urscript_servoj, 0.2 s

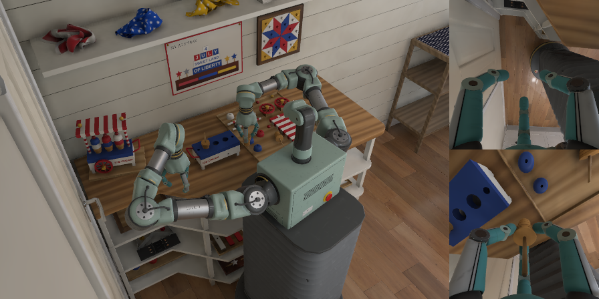R joints 104 31 -96 110 -112 105 29, 450 -111 154, -1 -1 -100, -96 -27 1, 33, tips 0 -24 146, 22 12 146, -22 12 146. L joints 135 71 -100 128 -108 134 -54, 304 337 279, 0 0 -100, 42 -91 0, 60, tips 0 38 147, 33 -18 146, -33 -19 147. Torso joints 321. Base. Camera -633 795 1395, 59 -43 -68, -62 -79 -4
servoj([1.8136, 0.5334, -1.6809, 1.9125, -1.9488, 1.8400, 0.5034]) # right
rq_move(195) # right
set_thumb([0.000, -0.024, 0.146]) # right
set_index([0.022, 0.012, 0.146]) # right
set_middle([-0.022, 0.012, 0.146]) # right
servoj([2.3476, 1.2400, -1.7386, 2.2393, -1.8880, 2.3471, -0.9470]) # left
rq_move(148) # left
set_thumb([0.000, 0.038, 0.147]) # left
set_index([0.033, -0.018, 0.146]) # left
set_middle([-0.033, -0.019, 0.147]) # left
set_torso([0.321])
set_base([0.000, 0.000, 0.0000])

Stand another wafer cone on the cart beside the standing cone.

servoj([1.8428, 0.3661, -1.6961, 1.6256, -1.9153, 1.8579, 0.3366]) # right
rq_move(222) # right
set_thumb([0.000, -0.011, 0.141]) # right
set_index([0.006, 0.003, 0.138]) # right
set_middle([-0.006, 0.003, 0.138]) # right
servoj([2.3483, 1.2411, -1.7381, 2.2398, -1.8874, 2.3475, -0.9472]) # left
set_thumb([0.000, 0.038, 0.146]) # left
set_index([0.033, -0.019, 0.146]) # left
set_middle([-0.033, -0.019, 0.146]) # left
set_base([0.000, 0.000, 0.0001])
